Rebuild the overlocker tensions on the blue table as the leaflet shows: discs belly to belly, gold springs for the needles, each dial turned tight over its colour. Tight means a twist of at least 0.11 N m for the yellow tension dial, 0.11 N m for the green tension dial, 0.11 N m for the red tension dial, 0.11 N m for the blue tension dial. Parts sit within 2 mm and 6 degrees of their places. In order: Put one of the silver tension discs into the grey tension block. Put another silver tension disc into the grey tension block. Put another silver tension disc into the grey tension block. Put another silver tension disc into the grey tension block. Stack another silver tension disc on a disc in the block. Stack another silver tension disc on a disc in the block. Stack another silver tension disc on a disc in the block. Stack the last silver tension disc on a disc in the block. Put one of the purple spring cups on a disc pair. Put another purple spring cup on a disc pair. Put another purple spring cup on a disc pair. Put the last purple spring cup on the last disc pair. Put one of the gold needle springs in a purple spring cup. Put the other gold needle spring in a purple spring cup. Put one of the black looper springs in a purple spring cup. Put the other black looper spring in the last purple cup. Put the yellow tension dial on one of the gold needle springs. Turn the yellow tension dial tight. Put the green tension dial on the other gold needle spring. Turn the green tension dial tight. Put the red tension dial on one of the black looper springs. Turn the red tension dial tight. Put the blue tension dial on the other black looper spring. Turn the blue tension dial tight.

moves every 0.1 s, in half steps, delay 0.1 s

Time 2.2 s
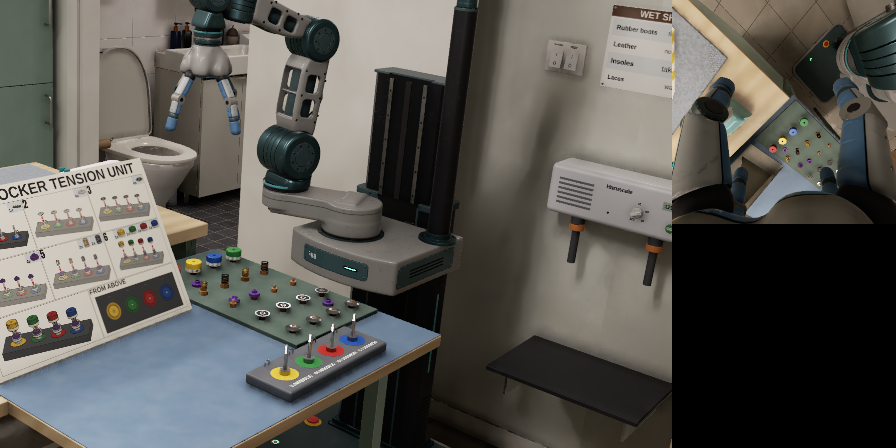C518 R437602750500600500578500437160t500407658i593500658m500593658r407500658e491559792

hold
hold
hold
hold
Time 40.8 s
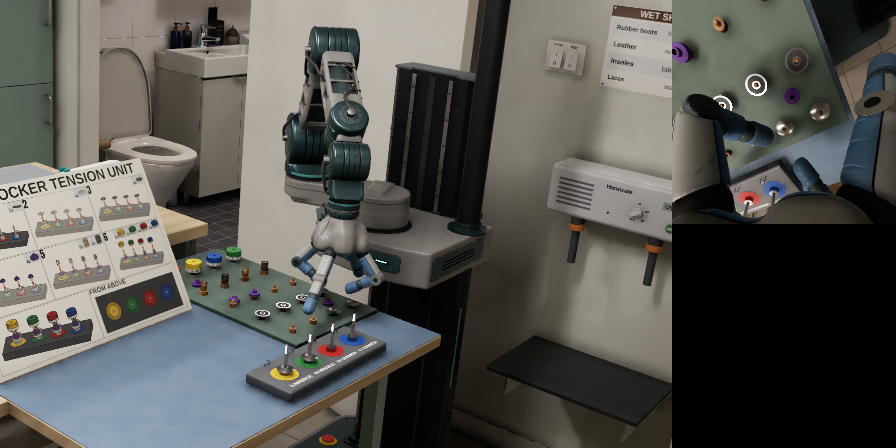C518 R512664665499600496592500461038t500472628i624500638m500528627r376500638e503557726

hold
hold
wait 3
R500508500
R500516500
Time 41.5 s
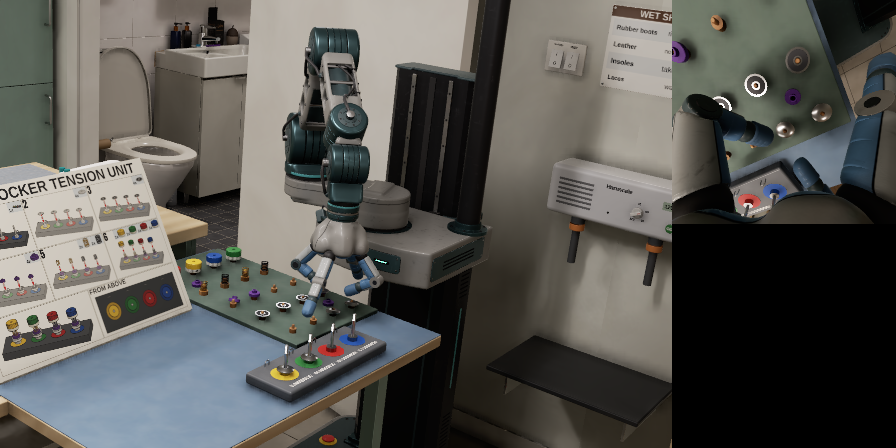C518 R512664665499600496592500461038t500472628i624500638m500528627r376500638e503557725

R502528501
R502534501e500508477
R500534500e499506476
R498528499
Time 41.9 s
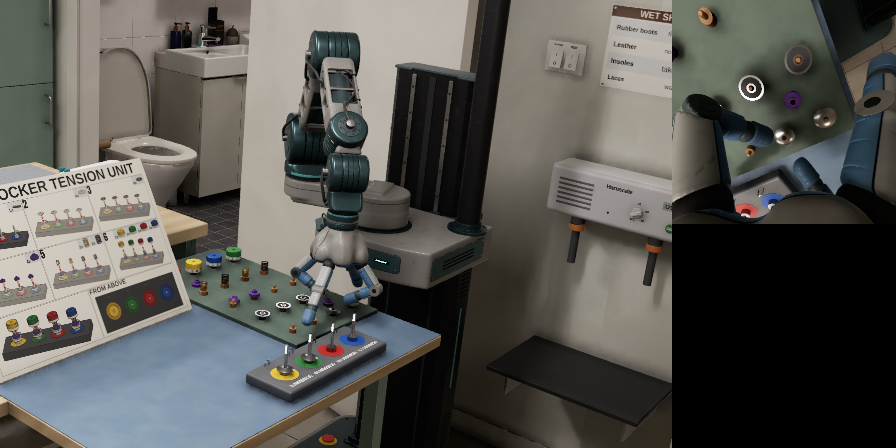C518 R512670665499600496592500461038t500472628i624500638m500528627r376500638e503559721

R500520500
R502514501
hold
R500502500
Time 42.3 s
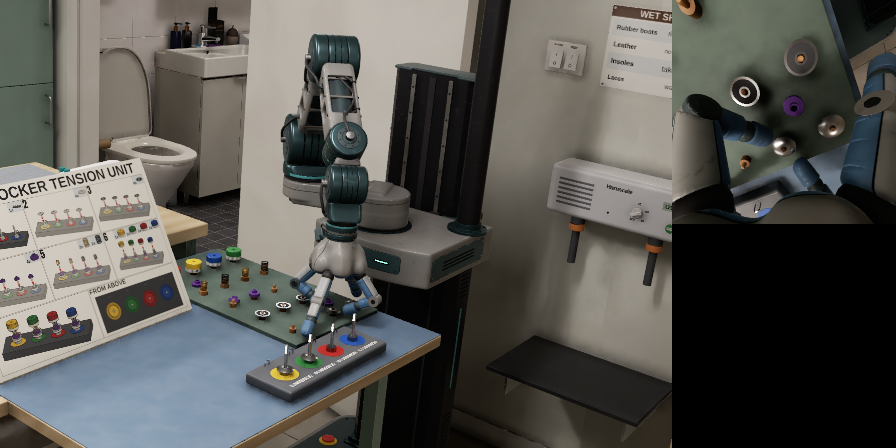C518 R512674665499600496592500461038t500472628i624500638m500528627r376500638e503560720

hold
hold
Rt500505500m500495500
hold
Rt500505500m500495500
